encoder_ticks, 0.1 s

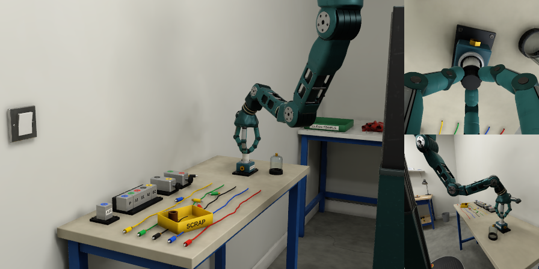R joints 45 25 83 14 -70 159, 453 -334 99, 0 0 -100, -91 41 0, 22, tips 0 -20 152, 16 9 152, -16 9 152. Torso joints 824. Base. Camera -99 1541 519, 36 -91 -18, -93 -37 0
2556,2331,2990,2205,1247,3860,22,0,-20,152,16,9,152,-16,9,152,824,0,0,2048

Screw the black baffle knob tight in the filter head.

2582,2352,2953,2328,1196,3658,25,0,-21,152,18,10,152,-18,10,152,824,0,0,2048
